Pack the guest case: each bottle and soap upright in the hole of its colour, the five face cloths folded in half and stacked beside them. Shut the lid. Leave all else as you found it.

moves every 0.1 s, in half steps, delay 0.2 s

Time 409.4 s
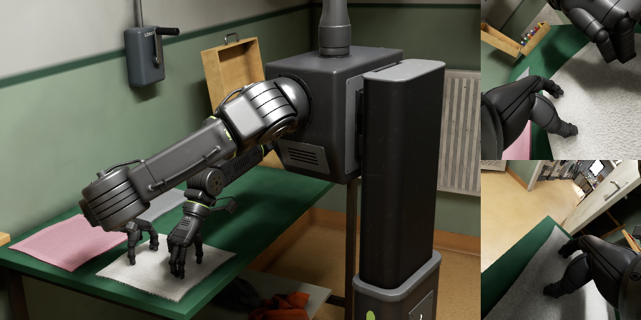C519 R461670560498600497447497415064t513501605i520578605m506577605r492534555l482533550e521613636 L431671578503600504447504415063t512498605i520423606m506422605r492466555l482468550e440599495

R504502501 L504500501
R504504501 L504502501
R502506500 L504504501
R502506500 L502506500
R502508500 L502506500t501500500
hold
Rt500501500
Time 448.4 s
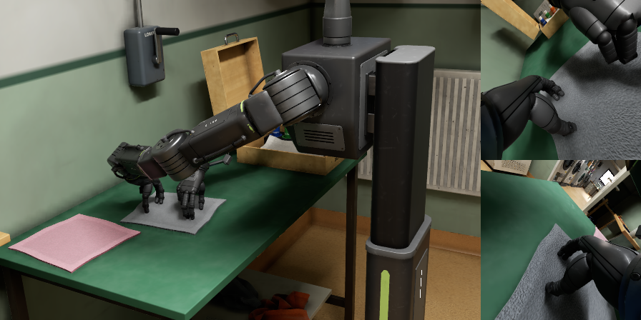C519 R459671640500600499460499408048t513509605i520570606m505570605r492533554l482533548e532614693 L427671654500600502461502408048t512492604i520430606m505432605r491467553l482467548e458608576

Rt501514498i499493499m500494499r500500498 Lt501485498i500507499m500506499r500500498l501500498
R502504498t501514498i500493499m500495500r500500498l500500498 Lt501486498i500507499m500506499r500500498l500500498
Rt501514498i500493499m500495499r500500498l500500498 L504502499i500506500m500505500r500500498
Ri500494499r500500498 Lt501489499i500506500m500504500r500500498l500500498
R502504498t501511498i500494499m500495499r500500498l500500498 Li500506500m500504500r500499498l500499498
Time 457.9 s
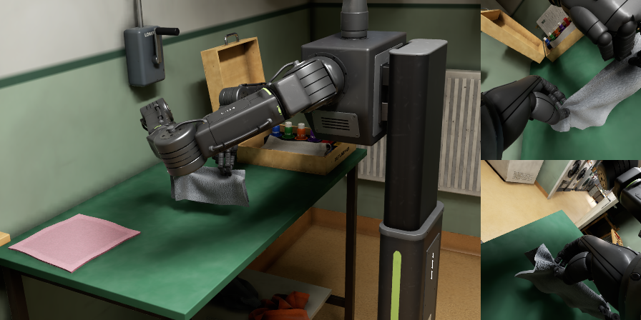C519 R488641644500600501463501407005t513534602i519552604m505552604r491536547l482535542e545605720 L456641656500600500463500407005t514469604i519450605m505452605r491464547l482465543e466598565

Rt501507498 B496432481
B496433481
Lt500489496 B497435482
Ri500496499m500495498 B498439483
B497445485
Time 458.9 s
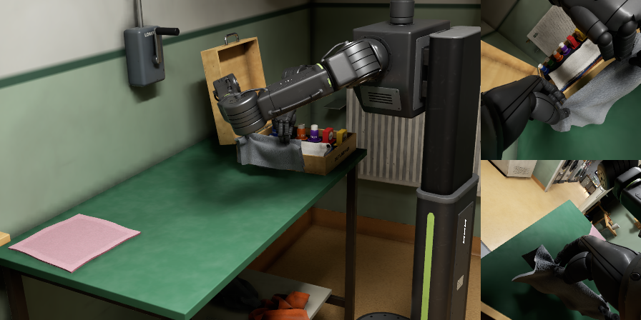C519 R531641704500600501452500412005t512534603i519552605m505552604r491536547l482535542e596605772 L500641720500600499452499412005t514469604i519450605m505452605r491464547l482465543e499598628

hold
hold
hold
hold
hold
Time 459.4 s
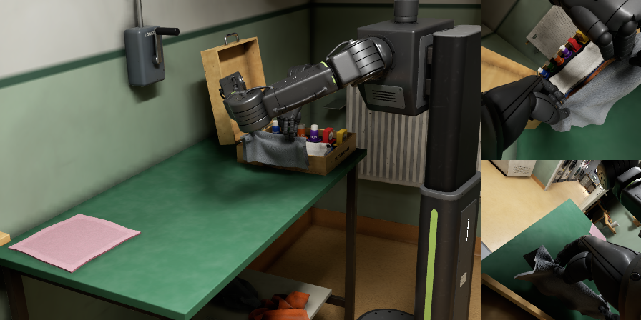C519 R533641707500600501452501412005t512534603i519552605m505552604r491536547l482535542e599605775 L502641723500600500451500413005t514469604i519450605m505452605r491464547l482465543e501598631

hold
hold
R504500501 L504500501
R505502505 L505502507498500500500
R511504514498500500500 L511504516496500503500
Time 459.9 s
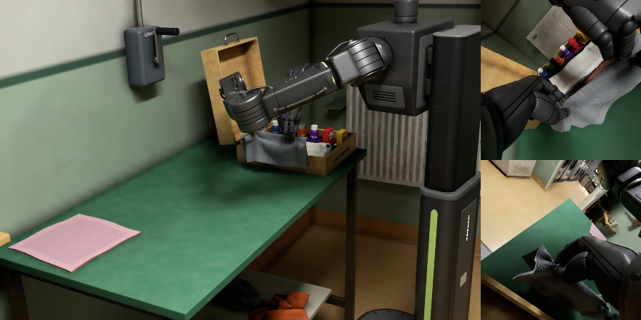C519 R533641707500600501452501412005t512534603i519552605m505552604r491536547l482535542e599605775 L502641723500600500451500413005t514469604i519450605m505452605r491464547l482465543e501598631

R517508523496500503500 L517508525495500505500
R523512534 L523512534491500506500
R529516541495502503500 L529514543489500506500
R530518547 L532516547489500506500
R532520547495502503500 L534518548489500508500
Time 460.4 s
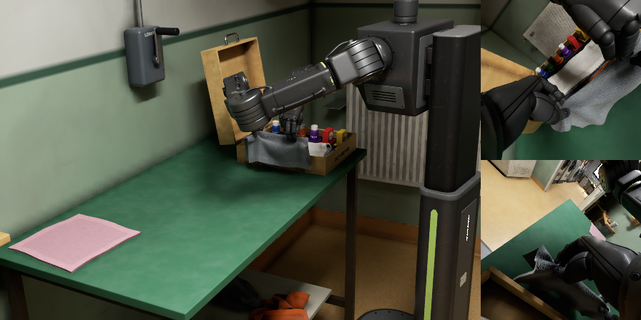C519 R536643713499600499451498413005t512534603i519552605m505552604r491536547l482535542e605606778 L506644730497600494451494413005t514469604i519450605m505452605r491464547l482465543e501599638

R532520547495500503500 L532518549489500508500
R532518547 L533516551489500508500
R530518549496500501500 L533516551489500506500
R530516549496500501500 L533516551491500506500
R530516549496500501500 L531516551493500505500
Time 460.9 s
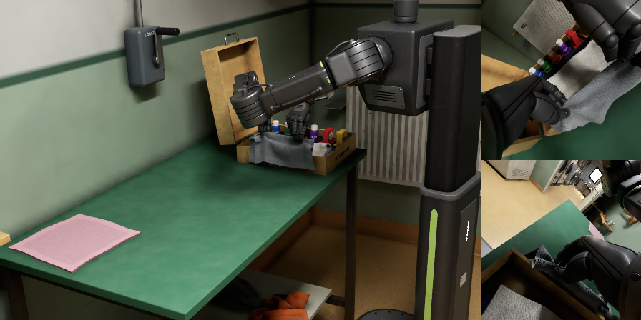C519 R542647722497600495451495413005t512535603i519552605m505552605r491536547l482535542e616607783 L512647739493599487452485414005t514469604i519450605m505452605r491464547l482465543e502600652

R530516547496500503500 L530516549493500505500
R527514542 L527514544493500505500
R521512535 L523512534
R515508524498500500500 L517508525496500503500
R509504515 L511504516
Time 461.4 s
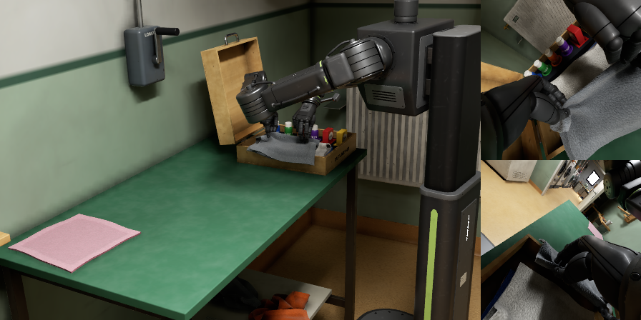C519 R548651732496600493451492413005t512535602i519552605m505552605r491536547l482535542e626607786 L518651749489598481452478415005t514469604i519451605m505452604r491464547l482465543e506601664

R505502507
hold
hold
hold
hold
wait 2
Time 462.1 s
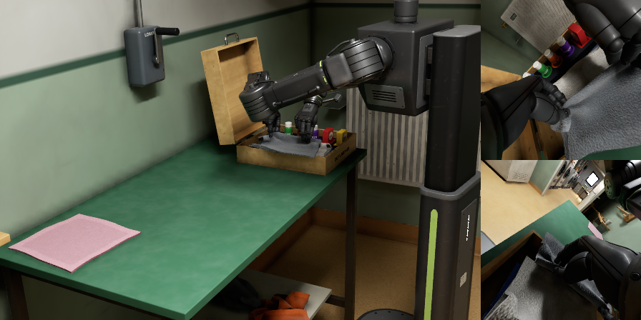C519 R548651734496600492451491413005t512535602i519552605m505552605r491536547l482535542e628607786 L518651751489597480452478415005t514469604i519451605m505452604r491464547l482465543e507601667

L499498496
R501498496
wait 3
R502500500 L502500500
R503500504 L504500501498500500500
R506502509 L507502507
R509504513 L509502513498500502500
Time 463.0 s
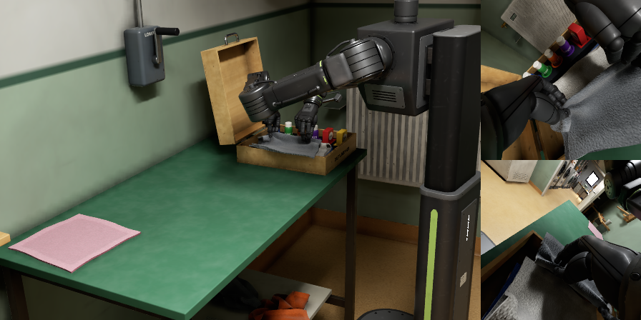C519 R548651734496600492451491413005t512535602i519552605m505552605r491536547l482535542e628607786 L518651751489597480452478415005t514469604i519451605m505452604r491464547l482465543e507601667

R514506518 L514504520498500502500
R517506523 L517506523496500503500
R518508527 L518508527
R518508527 L518508527496500503500
R518510527 L518510527
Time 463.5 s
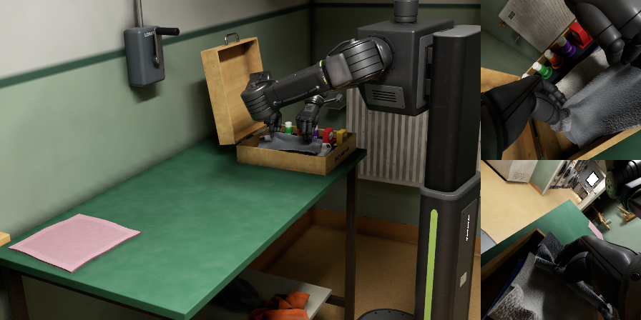C519 R551652738496600492451491413005t512535602i519552605m505552605r491536547l482535542e631607787 L521653755488597478453475415005t514469604i519451605m505452604r491464547l482465543e510601672

R518510527 L518510527496500503500
R518512527502500500500 L520512527e522494538
R518512527 L518512527496500503500
R517514525504500499500 L518512527
R517514525 L518512527498500502500
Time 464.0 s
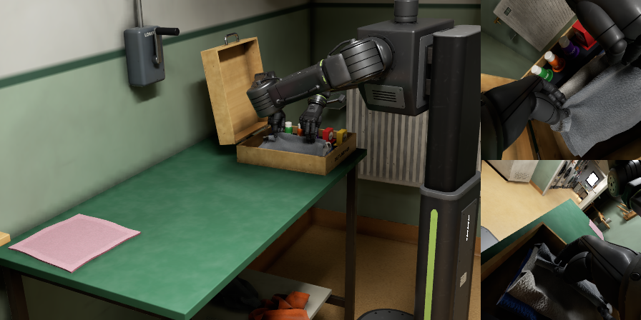C519 R554655744496600493451491413005t512535602i519552605m505552605r491536547l482535542e636606787 L524655761486596476453472416005t514469604i519451605m505452604r491464547l482465543e514600679

R515514525504500497500 L518512527498500502500
R515512525504500497500 L517512525496500503500
R515510522505500497500 L515510522
R512508518 L512508518498500502500
R509506513504500497500 L509506513
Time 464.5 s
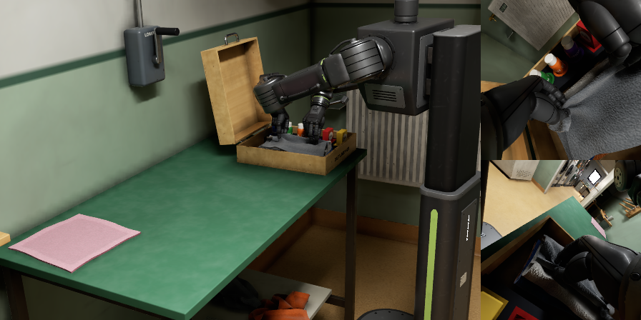C519 R557658750497600495451494413005t512535603i519552605m505552605r491536547l482535542e639605788 L527658767485595473453470417005t514469604i519451605m505453604r491464547l482465543e520600686

R505504507 L505504507
R502502502502500500500
R502500500
hold
hold
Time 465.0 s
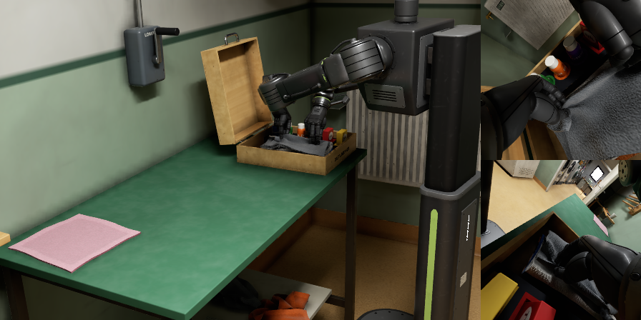C519 R559659752498600497451496413005t512535603i519552605m505552605r491536547l482535542e640605788 L529659769485595473454469417005t514469604i519451605m505453604r491464547l482465543e522600689

hold
R502498498502500500500
Rt502507498 Lt500490497i500505499m500503499r500501501
R500496498505500497500t501503499i500497499m500496499r500500501l500500501 L499496496504500497500t499497499i500501500m500499500r500500503l501501503
R500496498507500496500t501495501i500501500m500499500r500498505l500499502 L499494496507500496500t499503500i500498500m500496501r500502506l501502506
R499494496509500494500t500489502i501503501m500503501r500499505l501498505e485488507 L499492496511500494500t499508500i500494500m500492501r500501504l500501504
R499492496511500494500m500503501r500498507l501498506 L501492496513500493500t498504500i500497500m500496500
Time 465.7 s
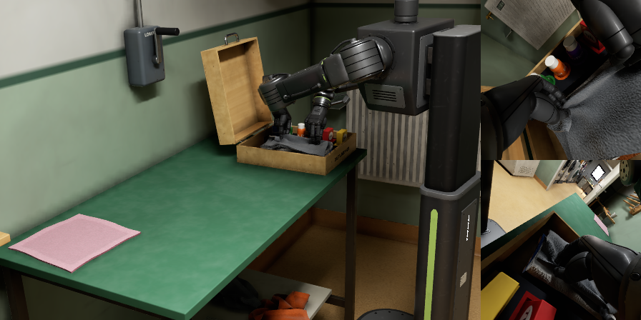C519 R559659752499600499451499413006t512533603i519552605m505552605r491535548l482535543e640605788 L528659769485596475453471416008t514471604i520450605m505451605r491465550l482466546e521600688

R500492498513500493500t500490501i501505501m500505501 L501492496511500494500t499508500i500493500m500493500r500500502l500500501
R502492498511500494500t500497500i500502500m500502500l500500503 L501494496509500494500t499503500i500498500m500498500
Rt500497500i500503500m500503500 L502494498507500495500t500504500i500497500m500496500l500500501
R501496496505500497500 L502496498505500497500t500501500r500500501l500500501
hold
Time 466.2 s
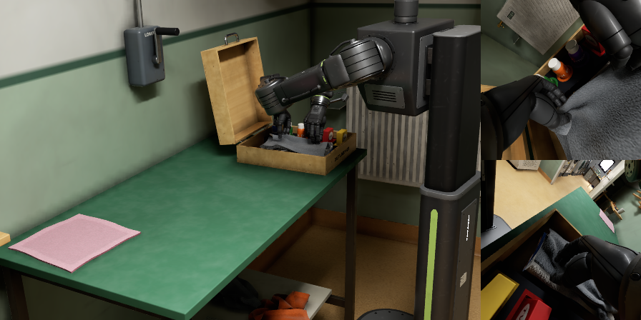C519 R559658752503600506451506413022t512522605i520556606m505556606r491533555l482533549e637602789 L529658769489598481452478415022t512478604i520443605m505444605r491465554l482467548e519602684

hold
Lr500501501l501500501
hold
hold
R502496498 L499496496502500500500
R502492500498500500500t500499500i500501500 L499492496504500497500t500501500i500499500
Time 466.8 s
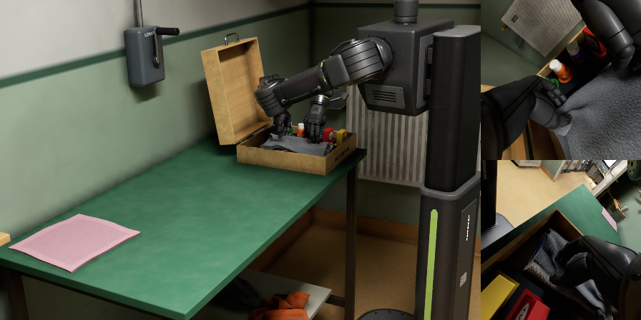C519 R559657752504600508451508413025t512521605i520558606m505558606r491533555l482533550e637602789 L529658769490598483452480414025t512479604i520443605m505442605r491466555l482467550e519602684

R502486500496500501500 L499484496509500494500
R500480498495500503500m500501500 L501478496511500494500
R499472494495500503500 L498470492513500493500
R496466489495500503500 L495466487511500494500
R493462483495500503500 L492464481
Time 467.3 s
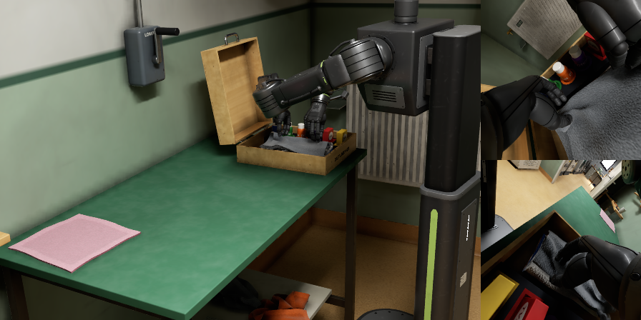C519 R559654752503600504451505413026t512520605i520559606m505559606r491533555l482533550e638601790 L529654769494599489452487413026t512480604i520442605m505442605r491466555l482467550e517603681

R490464480495500503500 L489464478
R490468480495500503500 L489468478502500500500
R492474481495500503500 L490472482
R495480487 L493480485
R496486491 L496486491
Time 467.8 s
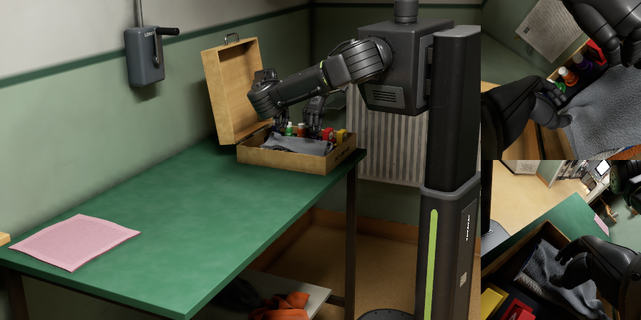C519 R557648749500600501451501413026t512520605i520559606m505559606r491533555l482533550e637600790 L527648766495600492452490413026t512480604i520442605m505442605r491466555l482467550e513602676

L499492494
hold
hold
hold
L498498492502502498500i500499500m500499500
L495498487t500503500i500497500m500497500
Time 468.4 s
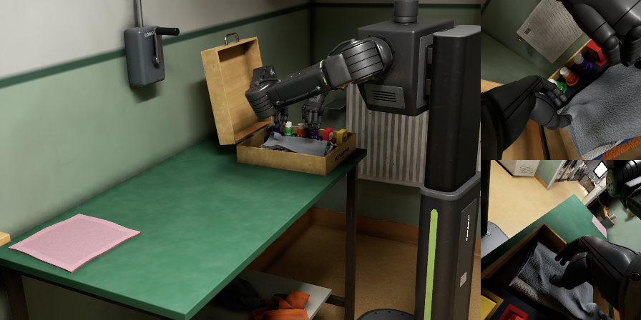C519 R556646748500600500451500413026t512520605i520559606m505559606r491533555l482533550e636600790 L526646765495600492451490413026t512480604i520442605m505442605r491466555l482467550e512601675

L491498477502506498500e488496482
L485498468502508500500
L479498455504512497500t500504500i500496500m500496500
L473498444505514497500t500503500i500497500m500497500
L469498437505514497500t501505500i500495500m500495500
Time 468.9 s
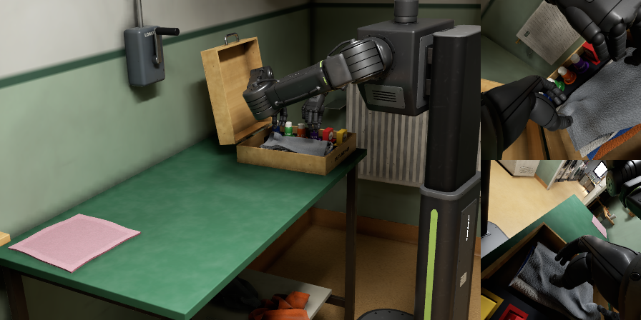C519 R556646748500600500451500413026t512520605i520559606m505559606r491533555l482533550e636600790 L524646760496600493448492415033t512483604i520438605m505438605r491466555l482467550e509601670

L469498435505516497500t501502500i500498500m500498500
L469498435503516495500t500506500i500494500m500494500
L467498435503516495500t500502500i500498500m500498500
L467498435503516495500t500507500i500493500m500493500
L467498435504516497500t500502500i500498500m500498500
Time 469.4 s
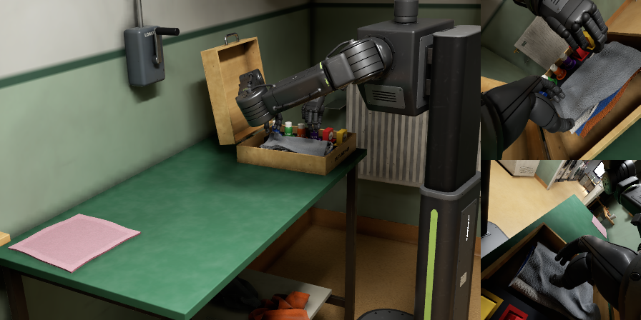C519 R556646748500600500451500413026t512520605i520559606m505559606r491533555l482533550e636600790 L517646746498600498438497422045t512489604i520432605m505432605r491466555l482467550e505602658

L469498435504516497500t500507500i500493500m500493500
R502498498 L469498437505516497500t500502500i500499500m500499500
L473500444503514495500t500507500i500494500m500494500
L478500453504512497500t500503500i500498500m500498500
L483498467502508498500t500505500i500495500m500495500
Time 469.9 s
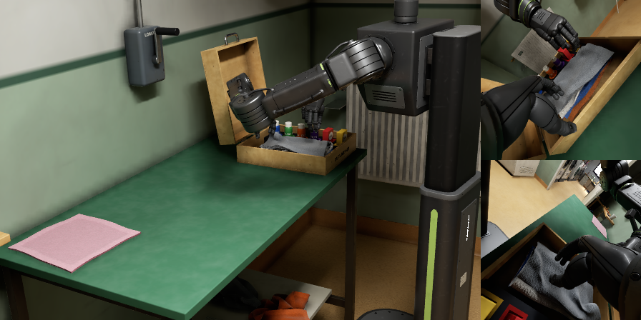C519 R556646748500600500451500413026t512520605i520559606m505559606r491533555l482533550e636600790 L510646734501600501429501429059t512496604i520425606m505425605r491466555l482467550e503603647

L489498476
L495498487500504500500
L498500492500502500500
hold
hold
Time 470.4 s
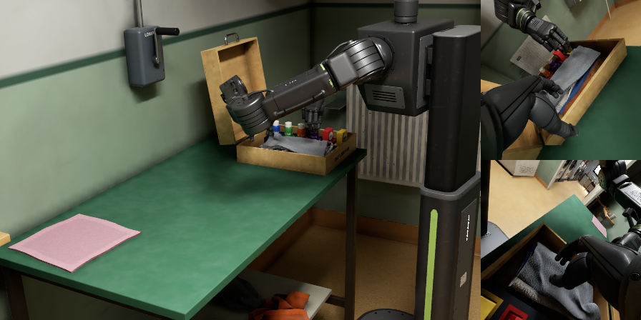C519 R556646748500600500451500413026t512520605i520559606m505559606r491533555l482533550e636600790 L508646731501600502427502432066t512500604i520421606m505421605r491466555l482467550e503603643

L502498500
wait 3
L502498500
hold
hold
R503500495499500504500t500499500
R507500493499500506500t500498500i500502500m500501500
R511500485496502513500m500502500
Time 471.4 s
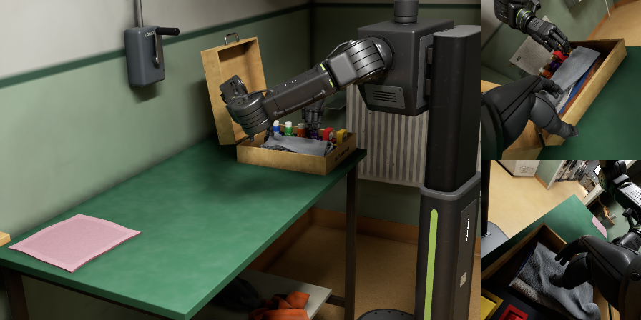C519 R556646748499600500451499413027t512520605i520559606m505559606r491533555l482533550e636600790 L508646731501600502427502432066t512500604i520421606m505421605r491466555l482467550e503603643

R516500478495502517500
R520502469495504525500t501497500i500503500m500503500
R525502462494504532500t501498500i500501500m500501500
R529502460493504536500t500495500i500504500m500504500
R530502457491504536500t500498500i500501500m500501500
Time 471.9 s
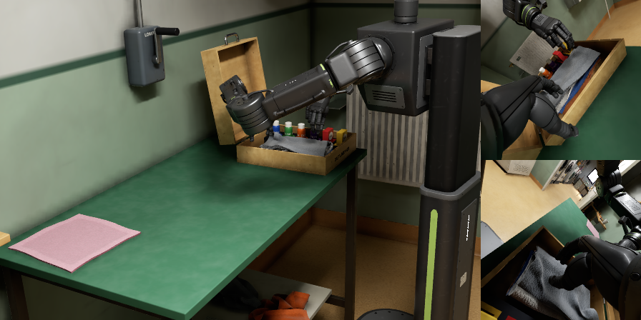C519 R559647743486599497450490414032t513517605i520562606m506562606r491533555l482533550e644601790 L508646731501600502427502432066t512500604i520421606m505421605r491466555l482467550e503603643

R530504457489504539500t500494500i500505500m500506500
R530504455491506536500t500499500i500501500m500501500
R527504460493504534500t500495500i500505500m500505500
R522502467493504528500t500499500i500501500m500501500
R516502476494502520500t500496500i500504500m500504500
